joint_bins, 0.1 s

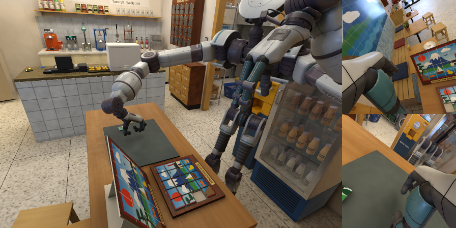R joints 87 43 -96 73 -72 100 41, 638 -324 47, -1 0 -100, -98 19 1, 29, tips 24 24 133, 24 92 135, 9 55 93. L joints 85 56 -38 114 65 -103 42, 648 304 505, 0 0 -100, -100 0 0, 119, tips 22 14 152, 30 -130 154, 6 -130 154. Torso joints 543. Base. Camera 1091 474 666, -60 -65 -47, -75 66 5

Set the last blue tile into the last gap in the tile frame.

128 132 128 121 125 131 118 62 128 128 128 128 128 128 128 128 128 128 128 128 128 128 128 128 255 128 128 128 128 128 128 128 128 128 128 128 128 128
